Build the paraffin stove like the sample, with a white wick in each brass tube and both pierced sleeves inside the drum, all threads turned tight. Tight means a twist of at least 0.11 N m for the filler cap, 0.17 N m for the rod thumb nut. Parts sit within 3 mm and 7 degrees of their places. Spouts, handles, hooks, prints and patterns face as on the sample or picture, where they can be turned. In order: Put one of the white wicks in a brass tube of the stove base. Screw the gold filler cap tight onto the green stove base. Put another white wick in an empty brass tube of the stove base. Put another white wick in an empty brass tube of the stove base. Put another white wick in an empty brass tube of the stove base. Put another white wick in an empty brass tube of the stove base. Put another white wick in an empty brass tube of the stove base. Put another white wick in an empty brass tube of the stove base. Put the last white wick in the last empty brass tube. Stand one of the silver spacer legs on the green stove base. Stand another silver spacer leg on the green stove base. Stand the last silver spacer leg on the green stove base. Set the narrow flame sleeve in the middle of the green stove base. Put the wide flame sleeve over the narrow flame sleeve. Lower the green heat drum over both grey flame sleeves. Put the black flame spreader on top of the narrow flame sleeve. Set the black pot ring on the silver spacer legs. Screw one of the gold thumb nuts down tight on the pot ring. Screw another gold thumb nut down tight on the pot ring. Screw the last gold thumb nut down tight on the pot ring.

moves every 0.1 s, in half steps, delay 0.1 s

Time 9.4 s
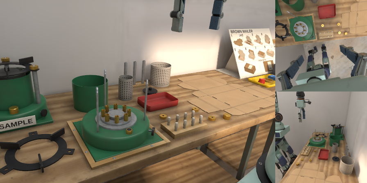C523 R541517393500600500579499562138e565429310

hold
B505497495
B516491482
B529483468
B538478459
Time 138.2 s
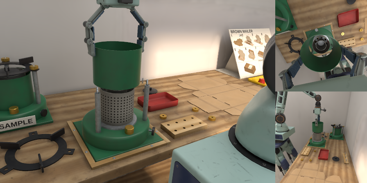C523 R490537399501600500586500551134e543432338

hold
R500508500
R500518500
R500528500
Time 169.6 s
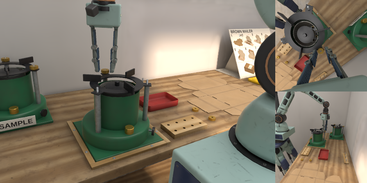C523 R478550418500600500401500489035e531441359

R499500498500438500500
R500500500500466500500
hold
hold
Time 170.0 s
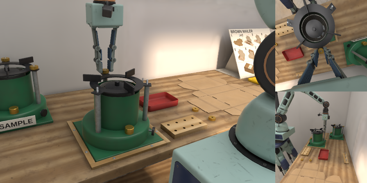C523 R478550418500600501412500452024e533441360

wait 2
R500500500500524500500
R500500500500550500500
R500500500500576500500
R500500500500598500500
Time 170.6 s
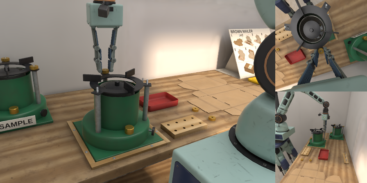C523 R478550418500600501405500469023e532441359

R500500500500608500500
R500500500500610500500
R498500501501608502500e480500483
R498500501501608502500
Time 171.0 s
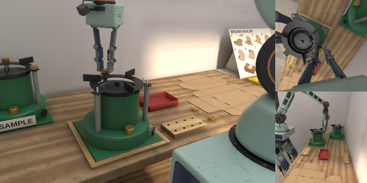C523 R479550418500600500411500545023e529442357

R498500501502610499500
R498500501502610499500
R497498503501610502500
R498498504501610502500
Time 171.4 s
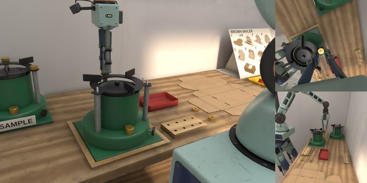C523 R479550417501600500472500596023e525442354

R498498504501610502500e479506481
R498498504503608500500
R498498504503610500500
R498498504503610500500
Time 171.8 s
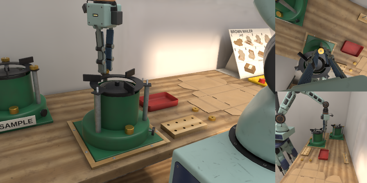C523 R479551417501600499551500586023e521443350

R498498507503608500500
R498498507503610500500
R498496507503612500500
R499496508503610500500e475510479
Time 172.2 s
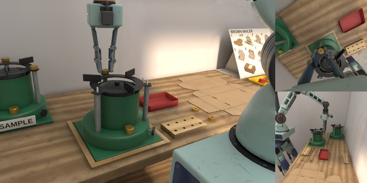C523 R479551417500600499598500520023e517445347

R501496507503610500500
R501496507503610500500
R501496507503610500500
R501494507503610500500e471516477
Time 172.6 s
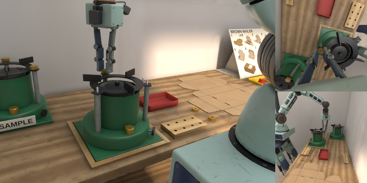C523 R478551417500600498581499441023e511447343

R501494507503610500500
R501494507503610500500
R501494507503610500500
R501494507503606500500
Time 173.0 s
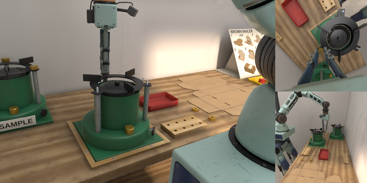C523 R478551417499600498511499401023e505451339

R501492507503586500500
R501492507503558500511e480516485
R501492507503510500500
R503496503502464499500
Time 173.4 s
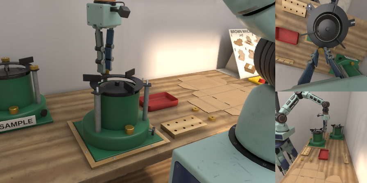C523 R478551417499600499450499413026e500455336

R502502499502426499500
R502502499500402497500
R500502500499392498500
R500502500500390500500e527480520
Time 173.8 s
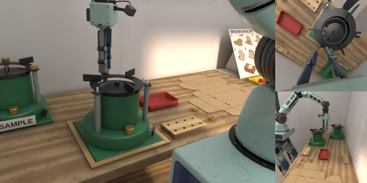C523 R478550418500600500496500400035e504451338

R502500499500392500500
R502500499499390498500
R501500502500390500500
R500502500500390500500
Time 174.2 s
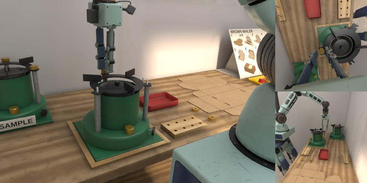C523 R478550418500600500571500430035e510447343

R499500498500390500500
R499500498499390498500e520494515
R500500500499392498500
R499502498500390500500
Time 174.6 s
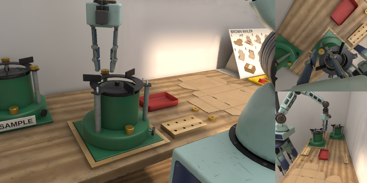C523 R479550418500600500600500504035e516445347

R500500500500390500500
R502500499500392500500
R500500500500392500500e516494513
R500500500499390498500
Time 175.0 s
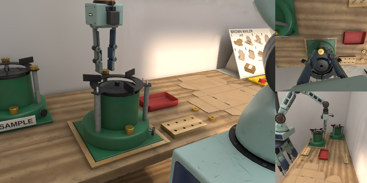C523 R478550418500600500565500576035e521443350

R500502500499388498500
R500502500500390500500
R502500499500390500500
R500500500500392500500
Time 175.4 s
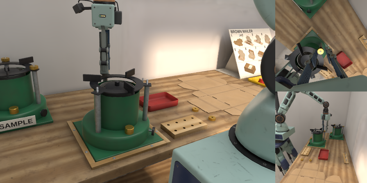C523 R479551418500600500487500599035e525442353

R500500500500392500500e512498511
R500500500499392498500
R499500498499390498500
R500502500500390500500
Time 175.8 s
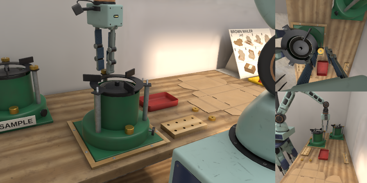C523 R478550418500600501418500557035e528441356

R500500500498390501500
R500500500498394501476
R500502500500414500500
R502502499500438500500
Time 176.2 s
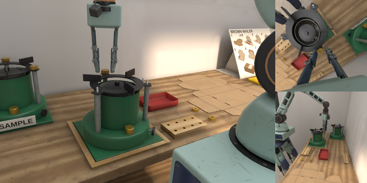C523 R478550418500600500402500480035e532441360

R499500498500466500500
hold
hold
hold
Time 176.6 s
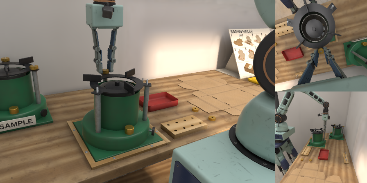C523 R478551418500600501412500452023e533441361

hold
R500500500500524500500
R500498500500550500500e488500489
R500498500500576500500
R500498500500598500500
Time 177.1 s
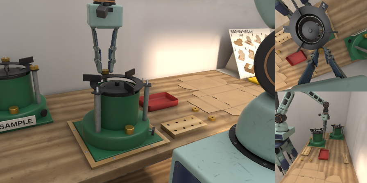C523 R478551418500600500403500475023e532441360

R500498500500608500500
R500498500500610500500
R498498501500610500500
R498498501502610499500e479502481
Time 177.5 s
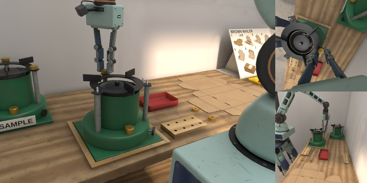C523 R479551418500600500415500553023e529441357

R498498501502610499500
R498498501501610502500
R497498503501608502500
R497498503503610500500
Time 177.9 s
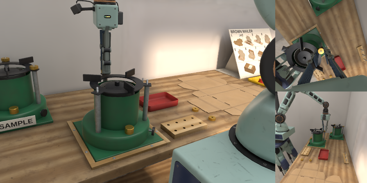C523 R479551417500600500482500598023e525442354

R498496504503610500500e478506482
R498496504501608502500
R498496504501608502500
R497496505503610500500
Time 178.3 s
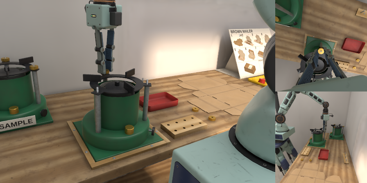C523 R479551417501600499560500580023e521443351

R498496507503610500500
R498496507503610500500e476508481
R498496507503610500500
R499494508503610500500
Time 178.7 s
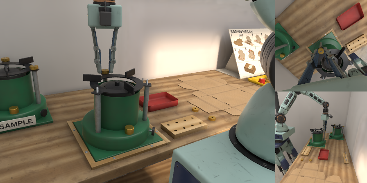C523 R478551417501600498600500509023e516445347

R501494507503610500500
R501494507504610502500e475512476
R501494507503608500500
R501494507503610500500
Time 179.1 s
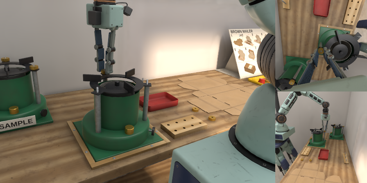C523 R478551417500600498575499433023e511447343

R501494507503610500500
R501492507503610500500
R501492507503610500500
R501492507503608500500e467524476
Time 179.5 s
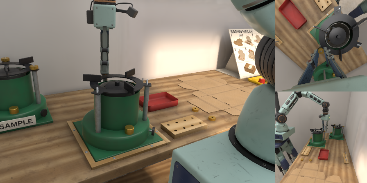C523 R478552417499600499502499400024e506451339

R501492507503586500500
R501492507503558500511
R501492507503512500500
R503496503502466499500
